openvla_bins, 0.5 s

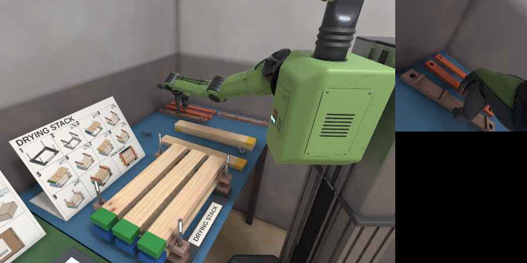R -89 -126 1343, 1 87 50, 42 -46 79, 40, tips 15 20 124, 23 76 125, 6 75 125, -10 40 66. Base. Camera 609, 3 -87 -50

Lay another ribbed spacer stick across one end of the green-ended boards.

128 146 138 127 124 130 115 128 126 128 128 129 128 128 129 128 128 128 128 128 128 128
